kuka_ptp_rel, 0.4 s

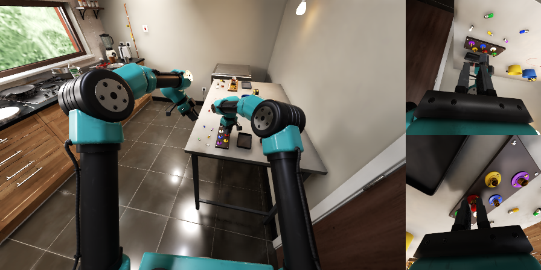R joints -17 55 70 -22 62 -12, 755 -92 46, 0 0 -100, -65 76 0, 14. L joints -13 37 77 14 64 -82, 681 100 194, 0 -55 -84, 100 0 -1, 17. Camera 54 7 615, 75 6 -66, 8 -100 0

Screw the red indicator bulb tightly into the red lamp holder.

R: PTP_REL {A1 0.00, A2 -0.01, A3 0.00, A4 0.01, A5 0.00, A6 -0.21}
R: GRIP(11.9)
